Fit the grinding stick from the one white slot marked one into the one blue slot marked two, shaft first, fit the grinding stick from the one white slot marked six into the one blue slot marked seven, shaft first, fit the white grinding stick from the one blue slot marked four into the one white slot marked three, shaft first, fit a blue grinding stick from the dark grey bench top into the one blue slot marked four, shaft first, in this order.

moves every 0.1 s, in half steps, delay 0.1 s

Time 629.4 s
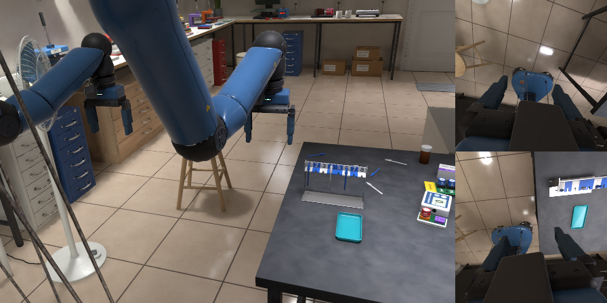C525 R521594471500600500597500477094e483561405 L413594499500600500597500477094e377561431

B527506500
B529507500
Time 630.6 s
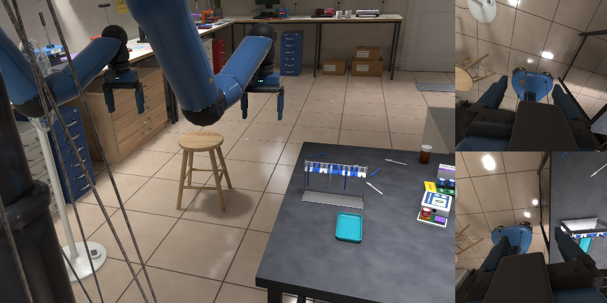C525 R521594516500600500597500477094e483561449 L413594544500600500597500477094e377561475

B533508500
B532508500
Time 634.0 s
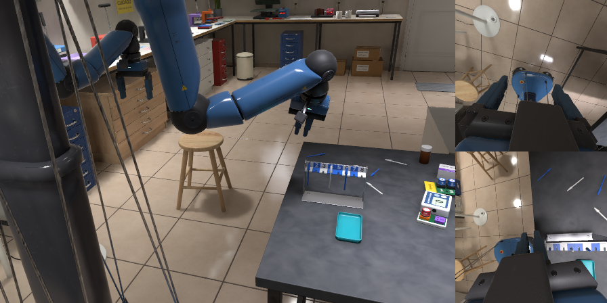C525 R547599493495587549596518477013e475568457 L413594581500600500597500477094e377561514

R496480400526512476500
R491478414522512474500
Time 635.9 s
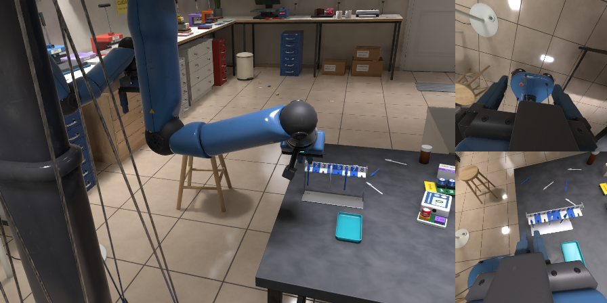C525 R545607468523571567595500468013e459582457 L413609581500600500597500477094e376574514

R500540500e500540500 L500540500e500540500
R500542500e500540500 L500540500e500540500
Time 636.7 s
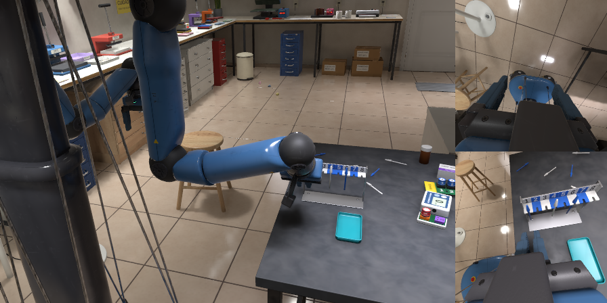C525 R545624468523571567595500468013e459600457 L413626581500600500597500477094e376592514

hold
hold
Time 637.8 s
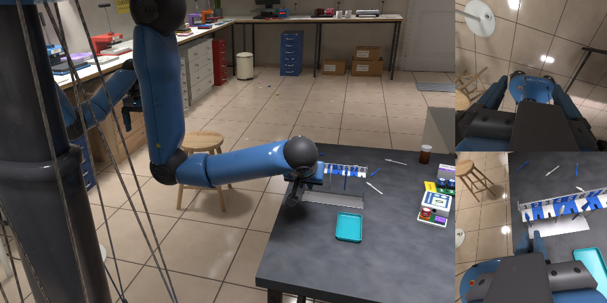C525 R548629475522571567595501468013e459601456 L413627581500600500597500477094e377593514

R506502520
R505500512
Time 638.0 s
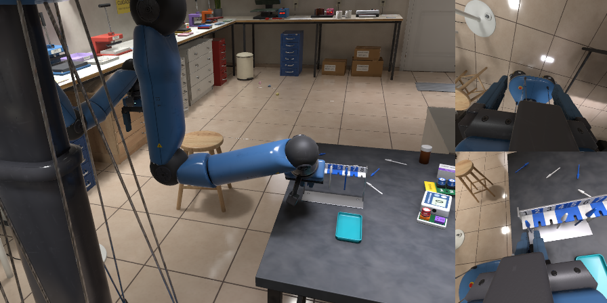C525 R549630479522571567595501468013e459601456 L413627581500600500597500477094e377593514

R503500508
hold
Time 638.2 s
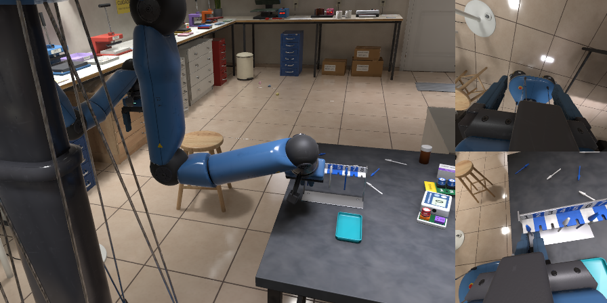C525 R549630480522571567595501468013e459601456 L413627581500600500597500477094e377593514

R500500500
R500500498500500500487
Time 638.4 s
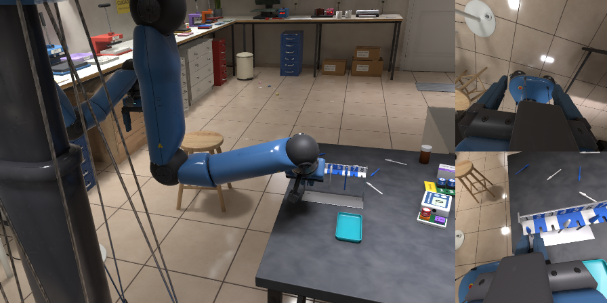C525 R549630480522571567595501468013e459601456 L413627581500600500597500477094e377593514

hold
hold
hold
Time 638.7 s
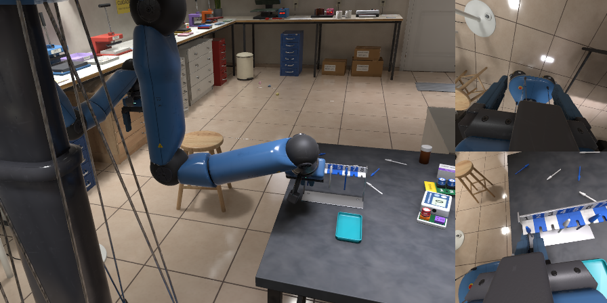C525 R549630480522571567595501468007e459601456 L413627581500600500597500477094e377593514

hold
hold
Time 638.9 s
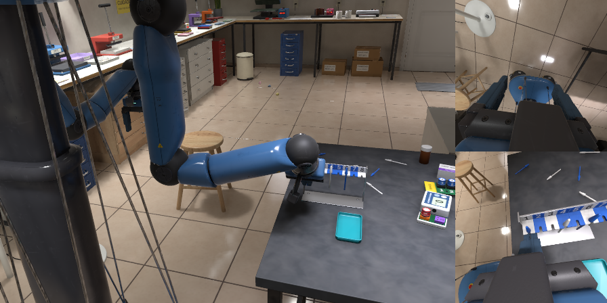C525 R549630480522571567595501468003e459601456 L413627581500600500597500477094e377593514

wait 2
R500496498
R500494496
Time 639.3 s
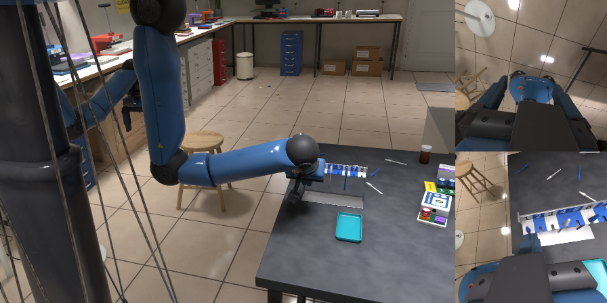C525 R549630480522571567595501468003e459601456 L413627581500600500597500477094e377593514

R497494490
R497496484
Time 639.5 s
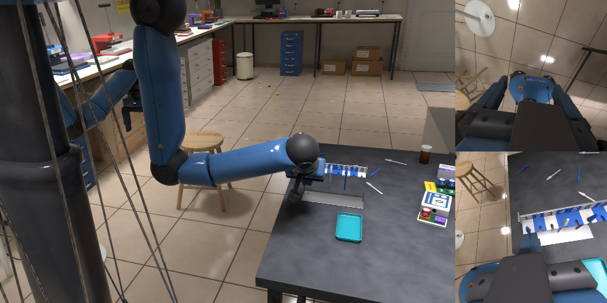C525 R549629480522571567595501468003e459601456 L413627581500600500597500477094e377593514

R505498484
R513498485
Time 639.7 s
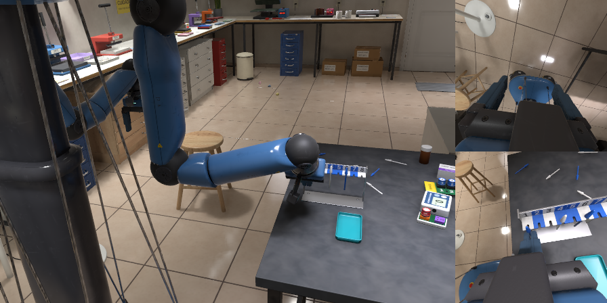C525 R549629478522571567595500468003e459601456 L413627581500600500597500477094e377593514

R519500488
R519502492
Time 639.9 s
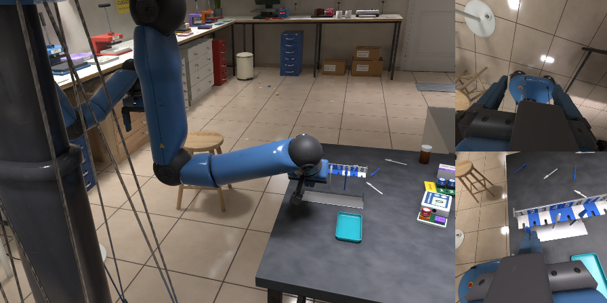C525 R551629476522571567595501468003e461601456 L413627581500600500597500477094e377593514

R514500497
R504500502
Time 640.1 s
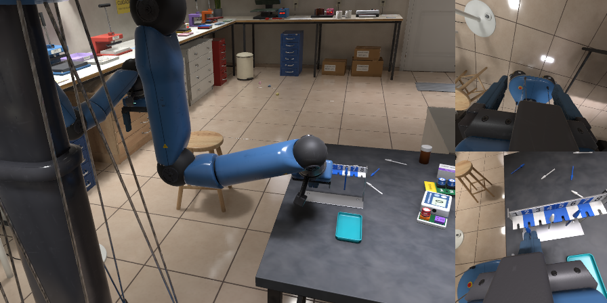C525 R553629475522571567595501468003e464601455 L413627581500600500597500477094e377593514

R500498504
R500498504
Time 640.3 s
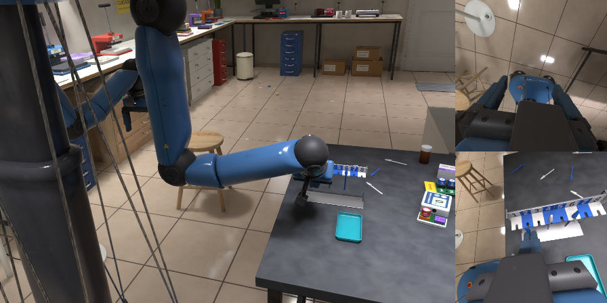C525 R553629476522571567595501468003e464601455 L413627581500600500597500477094e377593514

hold
hold
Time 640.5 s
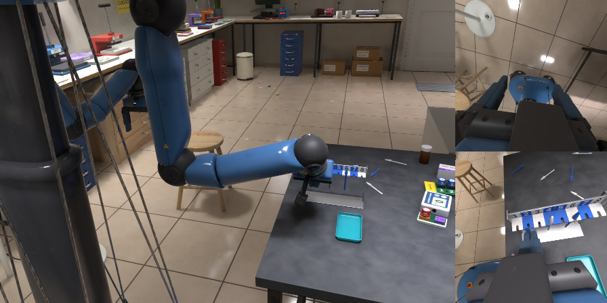C525 R553629476522571567595500468003e464601455 L413627581500600500597500477094e377593514

hold
R500500504
R503500510502500498500
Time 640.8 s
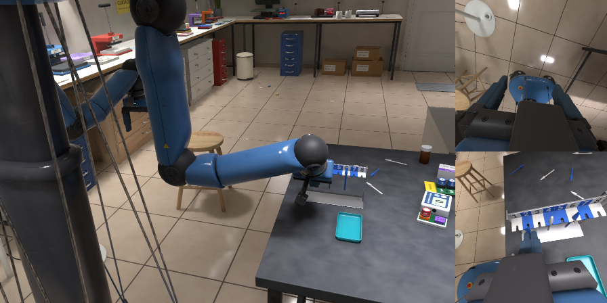C525 R553629476522571567595501468003e464601455 L413627581500600500597500477094e377593514

R503502512
R503502510
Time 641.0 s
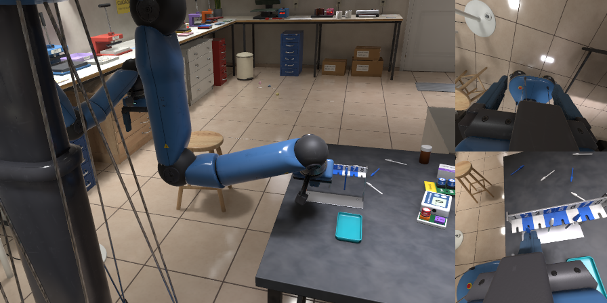C525 R554629477522571567595500468003e464601455 L413627581500600500597500477094e377593514

R502504506
R500506504500500500510
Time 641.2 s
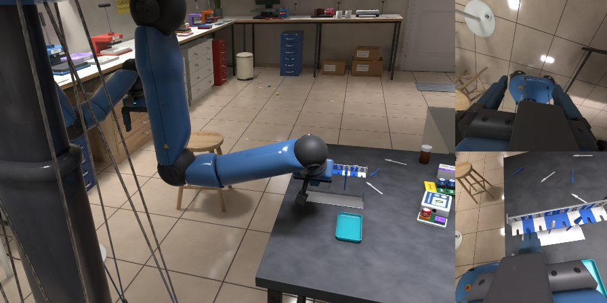C525 R554629478523570567595500468003e464601455 L413627581500600500597500477094e377593514

hold
hold
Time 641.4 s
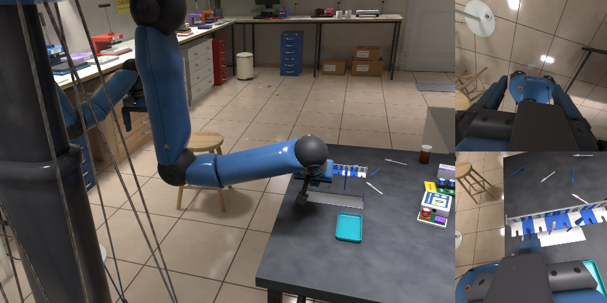C525 R554630479523570567595500468003e464601455 L413627581500600500597500477094e377593514

hold
hold
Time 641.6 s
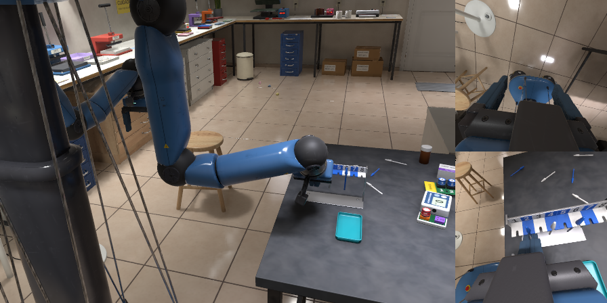C525 R554630479523570567595500468011e464601455 L413627581500600500597500477094e377593514

hold
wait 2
R497498486
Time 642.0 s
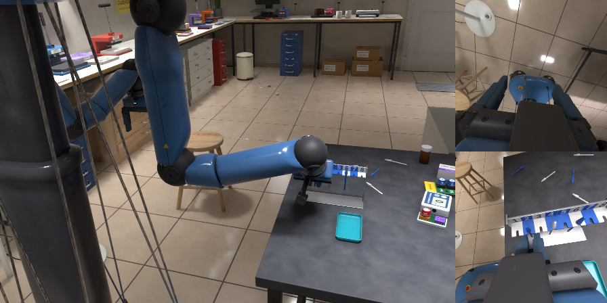C525 R554630479523570567595500468013e464601455 L413627581500600500597500477094e377593514

R496496472
R515496465
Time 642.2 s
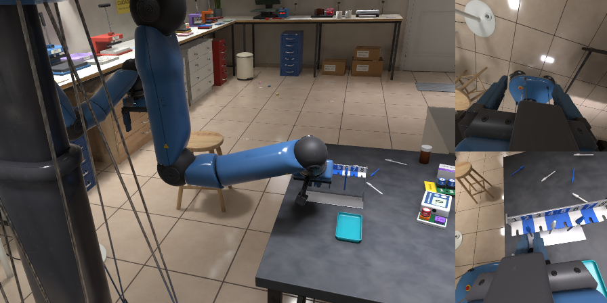C525 R554630478523570567595500468013e464601455 L413627581500600500597500477094e377593514

R541496463
R564498467
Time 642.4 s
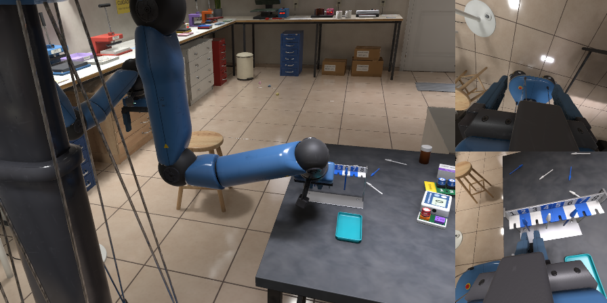C525 R555629474523570567595500468013e466601454 L413627581500600500597500477094e377593514

R574500474
R561500481
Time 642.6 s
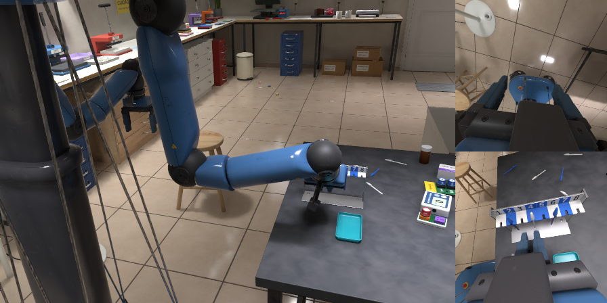C525 R562629470523570568595500468013e473601452 L413627581500600500597500477094e377593514

R539498487
R518498497
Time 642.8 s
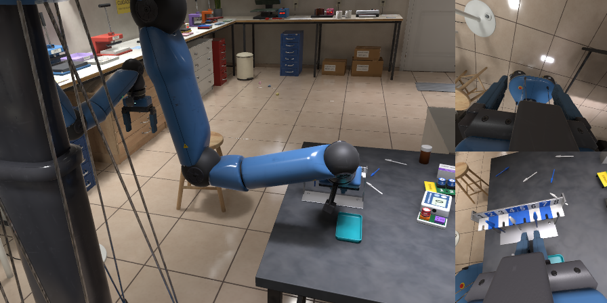C525 R569629468522570568595500469013e480600450 L413627581500600500597500477094e377593514

R506498504
hold
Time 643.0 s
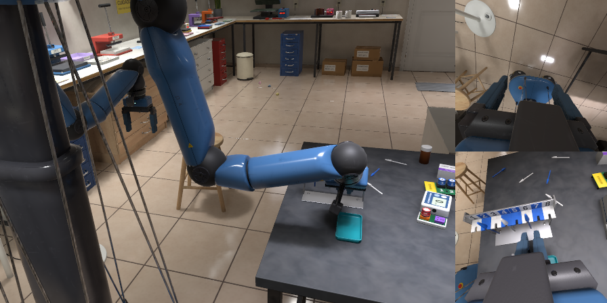C525 R572629467522570568595500468013e482599449 L413627581500600500597500477094e377593514

hold
hold
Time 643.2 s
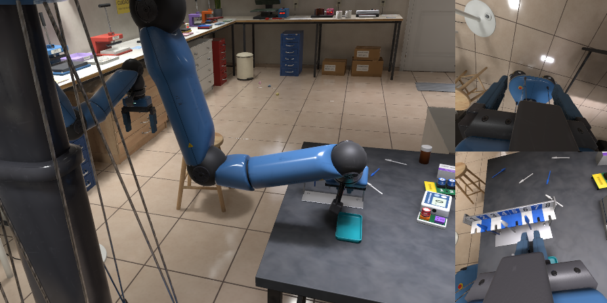C525 R572629468523570567595500468013e483599450 L413627581500600500597500477094e377593514

R503500508
R503502518
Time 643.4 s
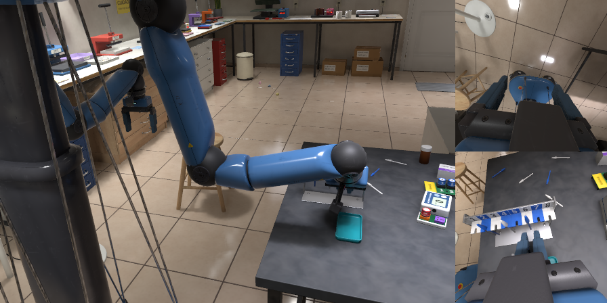C525 R572629468523570567595500468013e482599450 L413627581500600500597500477094e377593514

R504502520
R505502516
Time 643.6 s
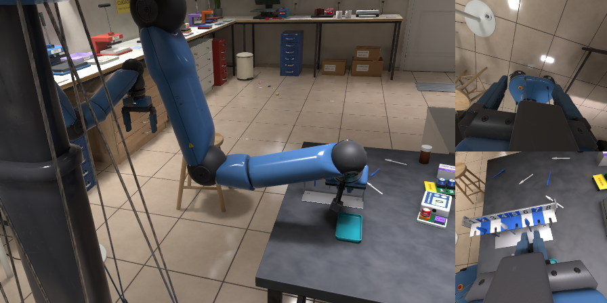C525 R572629470523570567595500468013e482599450 L413627581500600500597500477094e377593514

R505500510
R502500506
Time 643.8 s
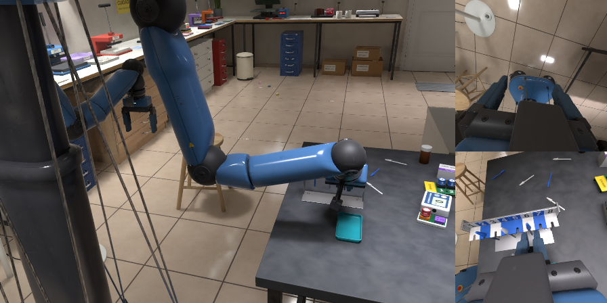C525 R573630472523570567595500468013e483599450 L413627581500600500597500477094e377593514

hold
hold
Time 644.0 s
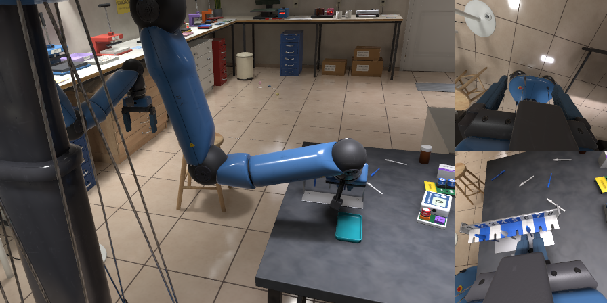C525 R573630472523570567595500468013e483599451 L413627581500600500597500477094e377593514

R500498500500500500487
hold
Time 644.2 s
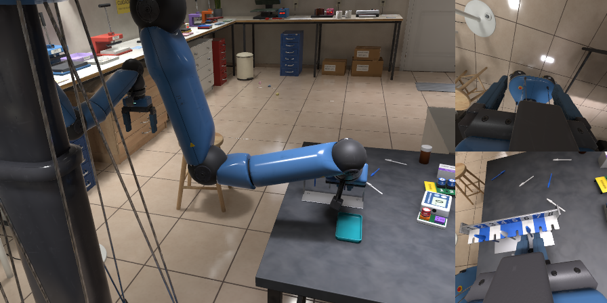C525 R573630472523570567595500468013e483599451 L413627581500600500597500477094e377593514

hold
hold
